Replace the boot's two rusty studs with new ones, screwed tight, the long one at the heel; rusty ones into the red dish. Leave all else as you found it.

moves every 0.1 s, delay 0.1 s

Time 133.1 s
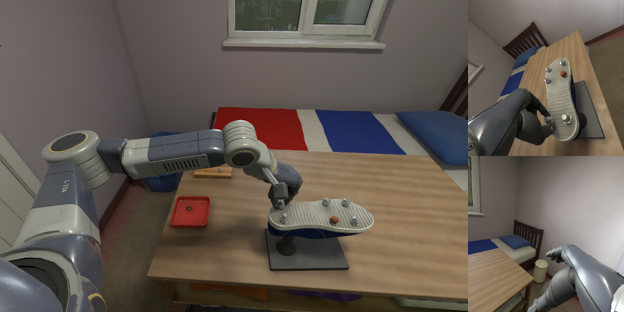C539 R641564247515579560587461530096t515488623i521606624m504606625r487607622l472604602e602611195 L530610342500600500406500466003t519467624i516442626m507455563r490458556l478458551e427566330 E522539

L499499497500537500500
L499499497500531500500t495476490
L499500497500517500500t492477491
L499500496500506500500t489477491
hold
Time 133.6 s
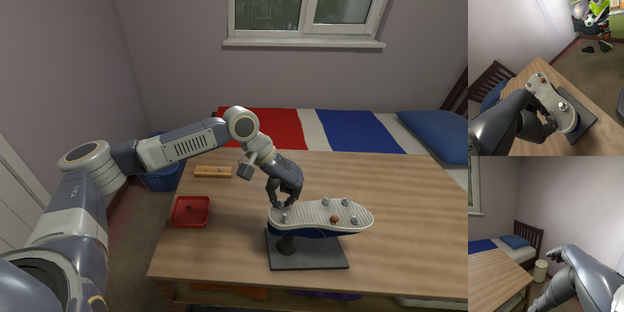C539 R641564246515579560587461530096t515488623i521606624m504606625r487607622l472604602e602610194 L530609342500600500402500520003t525466624i516442626m507455563r490457556l478458551e431572330 E522539

Lt494487496i503515494
Lt500499500i500502500
Lt504501499i499497500
Lt504502499i499496500
L498500501t501504500i499496500
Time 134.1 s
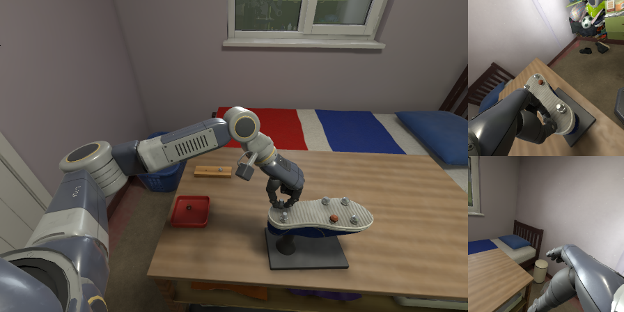C539 R641564247515579560587461530096t515488623i521606624m504606625r487607622l472604602e603610195 L530609341500600500402500521004t523467624i516441626m507455563r490457556l478458551e431572331 E522539

Lt498507501i499492500m500500502r500501502l500501501
Lt495505501i500494500m500501505r500501504l500501504
Lt493502501m500501504l500501503
Lt494500500i500499500m500501507r500501506l501501505
Lt496500500m500500504l500500503
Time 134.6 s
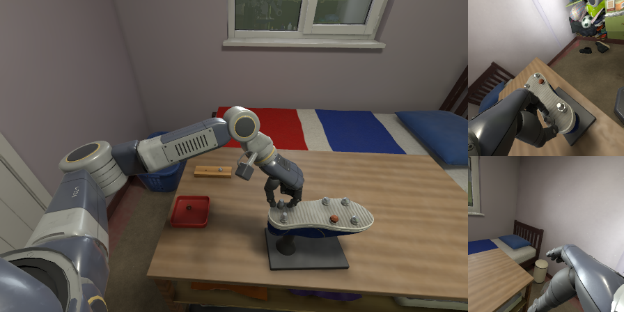C539 R641564247515579560587461530096t515488623i521606624m504606625r487607622l472604602e603610195 L529609341500600500402500521014t520473625i515433626m507456567r490459559l478459554e431572331 E522539

Lt497500500m500499504r500501505l500500503
Lm499500502r500500502l500500502
Lm499500502r500500502
Lm500500502
Lm500500502l501500501
L499499499500492500500m500500502e495496499
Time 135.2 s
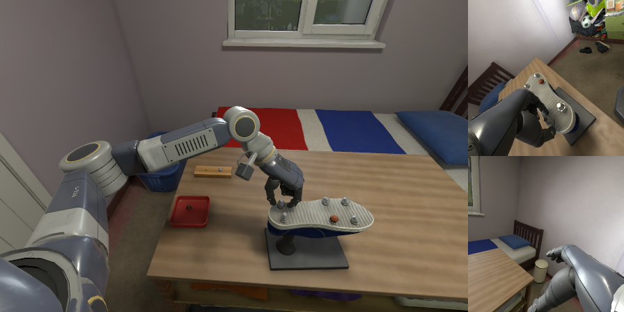C539 R641564247515579560587461530096t515488623i521606624m504606625r487607622l472604602e603610195 L529609341500600500402500521014t515473625i515433626m506456572r490460565l478460558e431572331 E522539

L499499500500475500500
L498500500500462500500l500501501e486479497
L498499499500459500500e490482498
Re500500501 L498499499500462499500e502502500
L500499499500476499500
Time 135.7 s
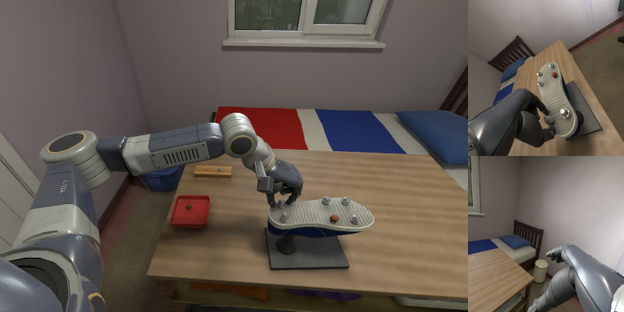C539 R641564247515579560587461530096t515488623i521606624m504606625r487607622l472604602e603610195 L529609342499600500404499473014t515473625i515433626m506457574r490460566l479461559e426565330 E522539

Le503508501
hold
L498500500500500500500t500495500i500505500
Lt500494500i500506500
Lt500494500i501506500
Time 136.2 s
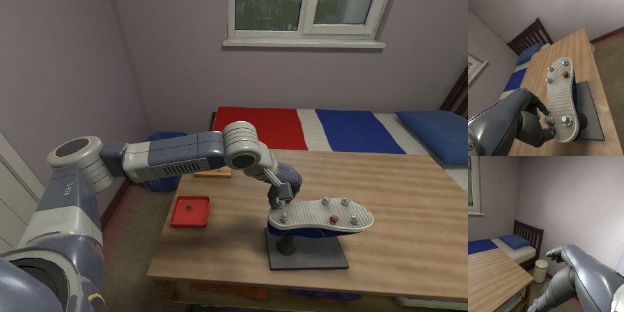C539 R641564247515579560587461530096t515488623i521606624m504606625r487607622l472604602e603610195 L529609342500600500411500453012t515472625i515433626m506457574r490460566l479461560e428568330 E522539

Lt500494500i501507500
Lt500499500i501506500
Lt500497499i500503499
Lt500492497i500507497m500500499r500500499l500500499
L499500499t501487496i502511496m500500497r500500497l501500497
Lt501485495i502513495
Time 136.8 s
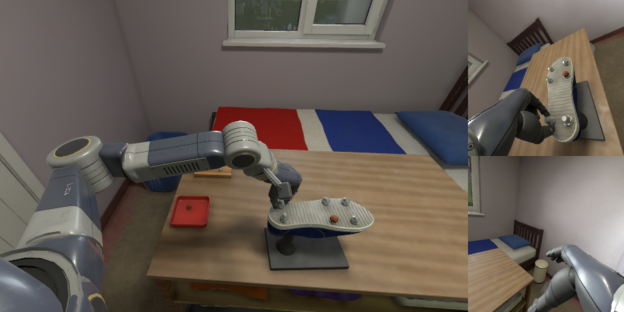C539 R641564247515579560587461530096t515488623i521606624m504606625r487607622l472604602e603610195 L529609342500600500411500453005t515468625i516440626m506456574r490460566l479461559e427568330 E522539

Lm500500497r500500497l501499497
Lm500500497r500500497l501499497
Lm500500497
Lm500500497r500500497l500500498
L499499499500502500500t502483494i503516494m500500497r500500497l500500498
